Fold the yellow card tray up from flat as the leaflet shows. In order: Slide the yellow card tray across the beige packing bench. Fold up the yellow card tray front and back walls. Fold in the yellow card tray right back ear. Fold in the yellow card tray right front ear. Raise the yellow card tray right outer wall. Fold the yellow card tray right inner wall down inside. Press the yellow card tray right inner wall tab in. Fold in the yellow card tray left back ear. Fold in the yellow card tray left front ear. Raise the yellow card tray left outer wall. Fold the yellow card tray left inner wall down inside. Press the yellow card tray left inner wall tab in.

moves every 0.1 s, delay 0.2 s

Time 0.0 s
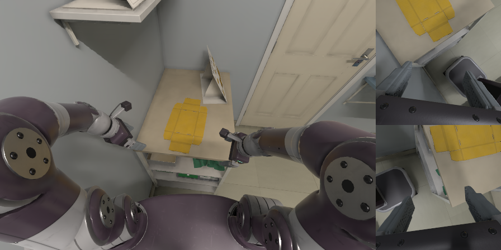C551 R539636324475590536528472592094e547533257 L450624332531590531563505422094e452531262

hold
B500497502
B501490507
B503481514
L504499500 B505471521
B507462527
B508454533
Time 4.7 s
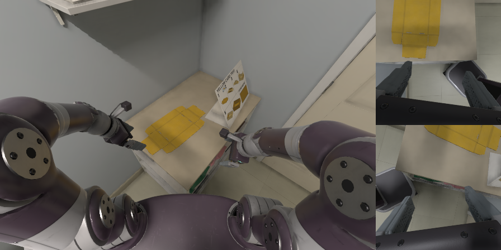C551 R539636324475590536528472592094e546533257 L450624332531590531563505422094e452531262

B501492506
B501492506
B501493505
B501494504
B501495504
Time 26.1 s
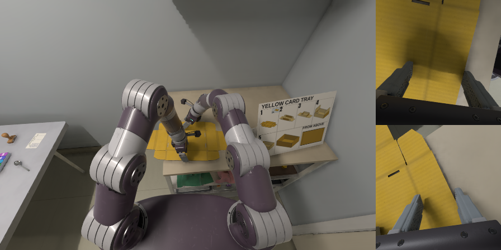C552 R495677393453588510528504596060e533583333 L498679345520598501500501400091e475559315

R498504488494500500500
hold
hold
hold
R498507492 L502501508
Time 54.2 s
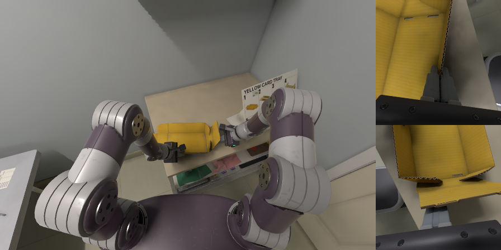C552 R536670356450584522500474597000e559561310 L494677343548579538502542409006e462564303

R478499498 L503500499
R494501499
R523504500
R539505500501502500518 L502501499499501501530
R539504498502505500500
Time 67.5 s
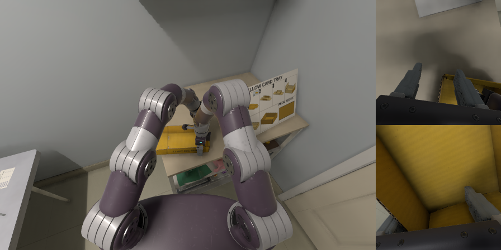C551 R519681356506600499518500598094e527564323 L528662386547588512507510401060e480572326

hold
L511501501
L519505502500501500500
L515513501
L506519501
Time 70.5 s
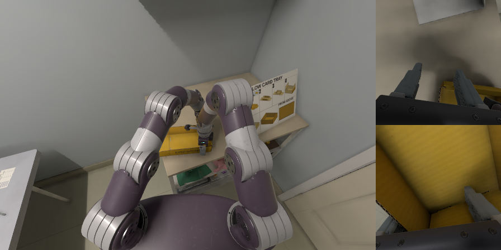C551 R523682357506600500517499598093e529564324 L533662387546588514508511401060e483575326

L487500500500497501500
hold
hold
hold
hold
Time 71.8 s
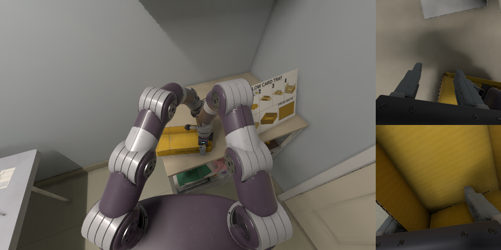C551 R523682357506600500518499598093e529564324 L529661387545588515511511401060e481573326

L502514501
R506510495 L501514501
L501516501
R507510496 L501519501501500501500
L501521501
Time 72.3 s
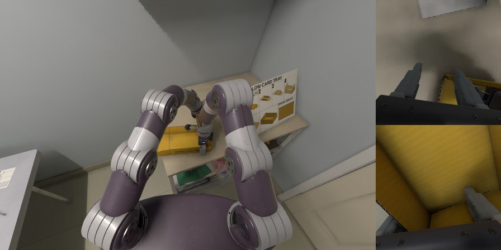C551 R523682358506600500518499598094e530565325 L530664388547587513510509401060e481576328

R508509496
hold
hold
hold
hold
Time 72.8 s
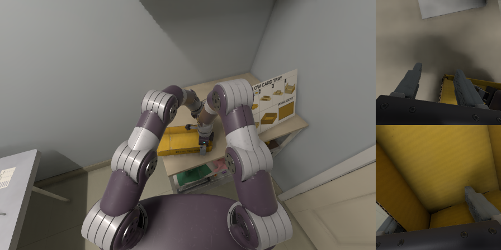C551 R524682358505600500517499599094e530565326 L530665388548587512510508401060e481576329

hold
hold
hold
hold
hold
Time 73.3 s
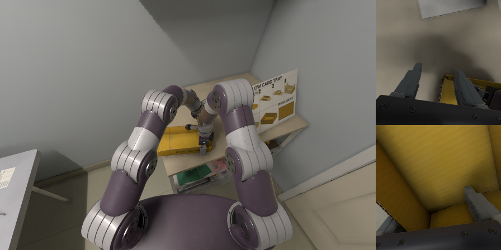C551 R524682358505600500517499599094e530565326 L530665388548587512510508401060e481576329

hold
hold
hold
R506510496 L500509500
R505510496 L497499499
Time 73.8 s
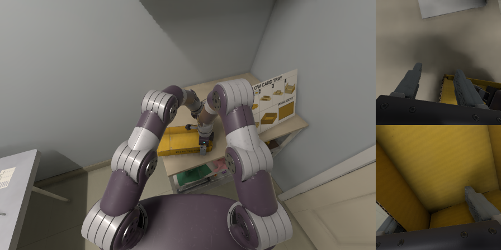C551 R524682358505600500517499599094e530565326 L530665388548587512510508401060e481576329

L484488498
L470480497502500501496
L459485495500500502500
L454495493499500502492
L452503491497500503500
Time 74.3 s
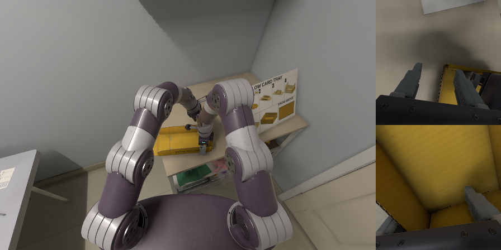C551 R523682357506600500518499598094e529564324 L520659386546588514510510401056e474567325

L453509488496500504492
L456515486496500504500
L461520485496499504500
L480521491497500503500
L500521498498500501497
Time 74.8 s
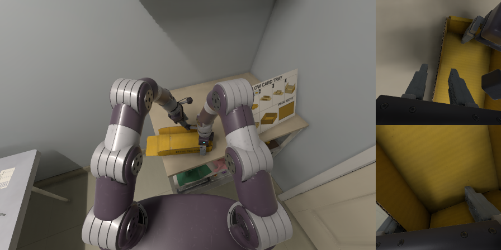C551 R523682357506600500518499598094e530564324 L493664379541591509510505401040e462564324

L509521502
L510520501500500501500
L508516501
L506511501
L503506500
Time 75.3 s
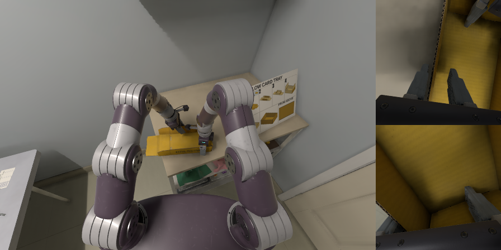C551 R523682357506600500518499598094e529564324 L495675379540591507510503401037e464571329

hold
hold
L501500501500500500463
hold
L501500500
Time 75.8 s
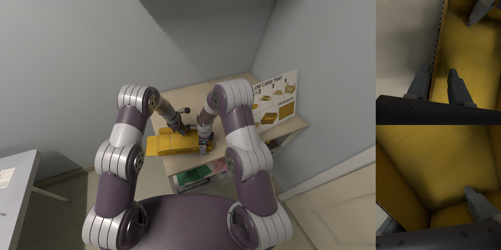C551 R523682357506600500518499598094e529564324 L496677379540591508510504401023e465572329

hold
hold
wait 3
R504504496
R506499497 L501503498
R508495497 L501504498
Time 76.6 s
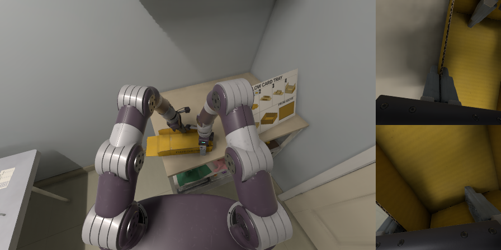C552 R524682357506600499518499598094e530564324 L496677379540591507510503401006e465572329

R509493497
R511494498 L498505498
R513497499
R511502499
R509506498
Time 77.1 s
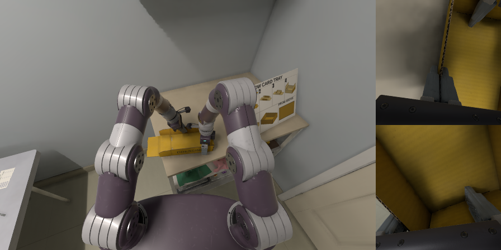C552 R526680356506600496516503599094e531563323 L497676379542591507511502401007e465572328

R508508498
R507509497
hold
R507508496
hold
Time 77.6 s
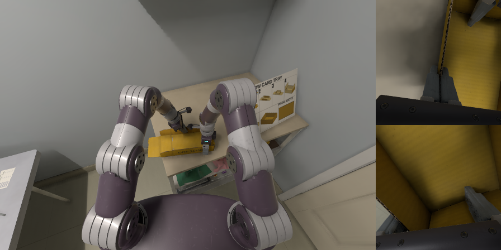C551 R526681358506600498514501599093e531564325 L497677379540591508512503401007e465573329

hold
R506510496
R505512496 L493505499500502500530
R504512496
R502513495 L496502500
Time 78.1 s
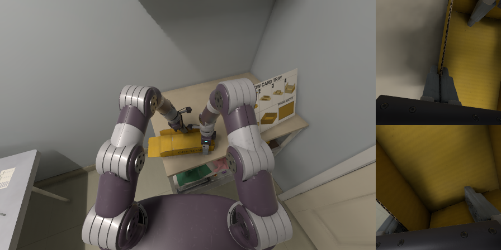C551 R526682358506600500515499599093e531564325 L496677379540591507512503401018e465573330

R501512495
L501497500500501500506
R502512495 L493482499
L487467498501500500508
L501465503502499499500
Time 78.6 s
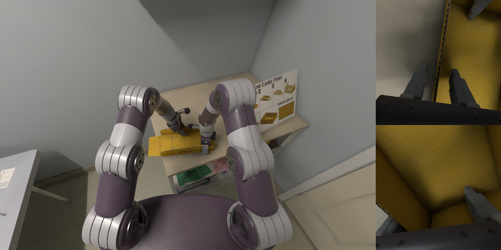C551 R526682358507600500518498598093e531564325 L495677379540591507510503401043e463571328

L521470509502499498504
L536478513503499498500
L542485514503499498505
L544491514503499497500
L545494513503499497500
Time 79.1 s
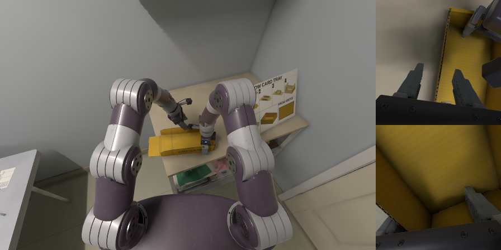C551 R526682358506600501519498598093e531564325 L503661382543590512512508401060e468564324

L546499510
L545504508501500499500
L537507506
L525507504
L513504503
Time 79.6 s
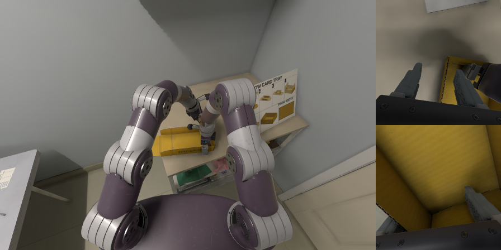C551 R526682358506600501519498598093e531564325 L527660387545588515513510401060e480572325

hold
hold
hold
hold
hold
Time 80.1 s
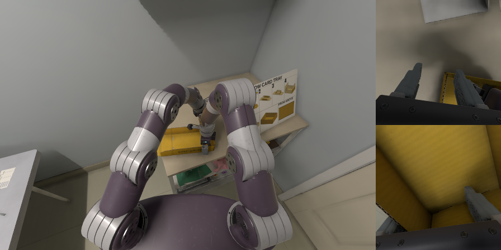C551 R526682358506600501519498598093e531564325 L532661388545588515513510401060e482574326

L500501501
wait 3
L503505501
L505510501500501500500
L504513501
L502514501
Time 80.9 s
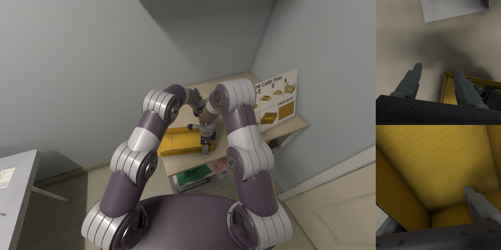C551 R526682358506600501519498598093e531564325 L532663388545588515512510401060e482576327

L501515500
R503511495 L501519500
R505507495 L501520500
R506503495
R507498496
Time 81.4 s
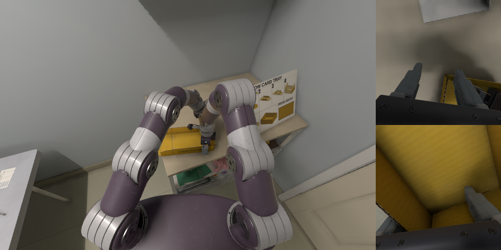C551 R526682358506600500519498598094e532565326 L533665389547587514512509401059e483578328

R507495496
L500518500
R504499499 L500519500
R503502500
R503505500 L499520500
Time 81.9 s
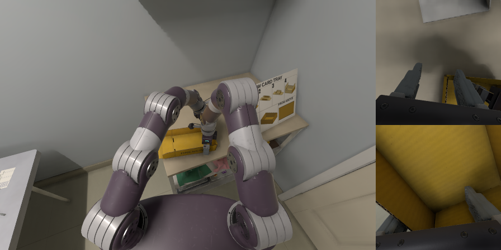C551 R528681357506600496518503598094e532564325 L533665389547587513512508401060e482578328

R503506500
R503506500 L500520500
R503506500
hold
hold
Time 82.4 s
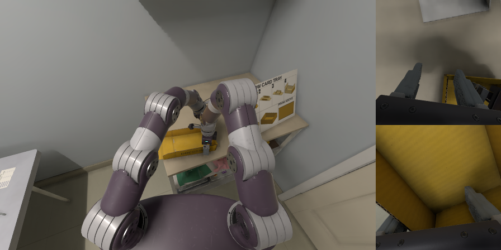C551 R528681358507600497518501598094e532565326 L533665389547587513512508401059e482578329

R500502497 L501518500
R497499495 L501516500
R497499495 L501515500
R498499498 L500514500
L495505499503498502500
L488495497503496502493
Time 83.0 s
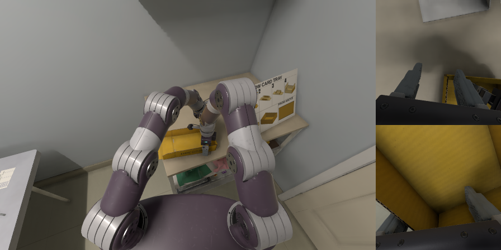C551 R526681355506600496520503598094e531564324 L533665389547587513512508401060e482578328

L475486493503496502500
R500498498500499500500 L462478488503495502489
R503491500500493500500 L454484480502497503500
R505483504500487501500 L451492475502499504489
R503476505501487504500 L450497475502500504500e477475488
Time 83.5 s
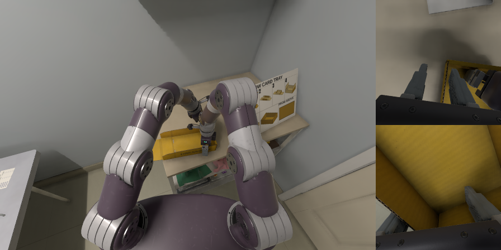C552 R527679355506600495515504599094e531562322 L517659383543588520519512403041e474563320

R500469507501490508500e508489496 L449501477502500503488e476479491
R497465507501493512500e517480485 L447507485502500504500
R495468505501494515483 L446508496503500506490
R496481513502493516500 L446510504504499506500
R497494524503492515468 L448514508504499505493
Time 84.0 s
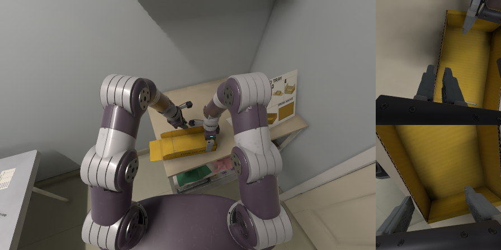C552 R527664358493600499493500600092e538553315 L489660375536590524519518403007e461555316

R497500535503492515500 L451522507503499505500
R495500541503493515476 L456527504502499504500
R486502539502495515500e508515513 L468527500501500503500e484516515
R478506531500498515500e503531523 L481522497
R480514518498499510500 L491513497
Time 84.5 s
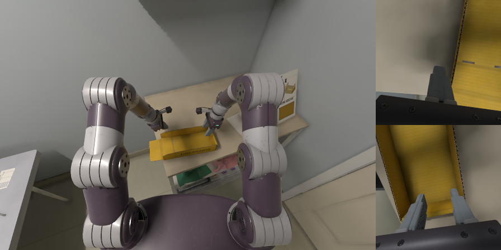C552 R523664375467594501481492598036e544562324 L465672378530591528519524405000e449562321

R486520506
R490520500500501501500 L500499499
R491520498
R493517498500500500500
R495512499
